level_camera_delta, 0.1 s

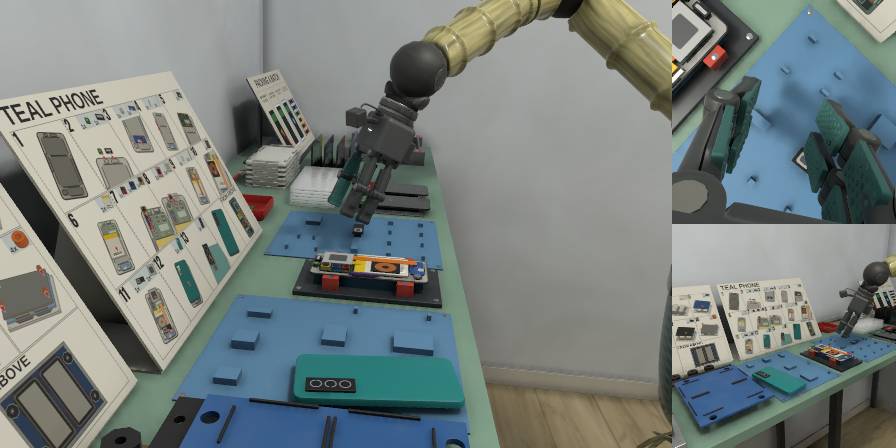R 36 264 843, -40 91 -14, -32 0 95, 48. Camera 338, 1 34 94, 100 -4 0

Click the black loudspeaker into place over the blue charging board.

R504500522501519500500
